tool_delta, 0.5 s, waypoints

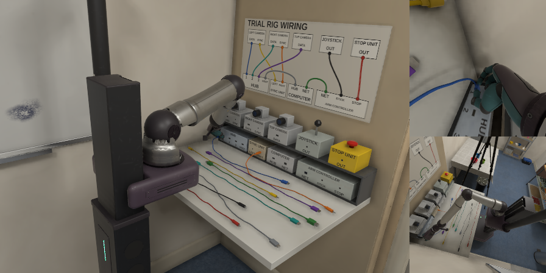R 105 640 1641, 53 73 44, -64 -1 77, 5, tips 18 33 106, 19 60 108, 6 46 62, -10 43 55, -22 42 51. Base. Camera 683, 1 36 93, 100 -4 0

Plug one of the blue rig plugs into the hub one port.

R491499506499500500495t501511495i502487492m500500500r500500500l500500500
